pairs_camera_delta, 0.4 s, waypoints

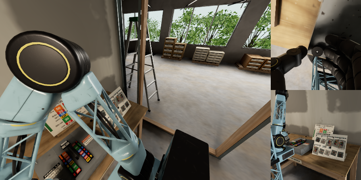R -403 562 454, 0 83 56, 29 -54 79, 35, tips 0 -30 176, 30 27 178, 0 28 178, -30 28 178. Base. Camera 836, 0 -83 -56

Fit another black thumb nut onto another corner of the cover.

position x=+0 y=-19 z=-7 rotation rx=+0.0 ry=+0.4 rz=+0.2 grip=+2 thumb thumb_x=+0 thumb_y=-1 thumb_z=+0 index index_x=+0 index_y=+1 index_z=+0 middle middle_x=+0 middle_y=+0 middle_z=+0 ring ring_x=+0 ring_y=+0 ring_z=+0 | base forward=+0 left=+0 turn_left=+0.0
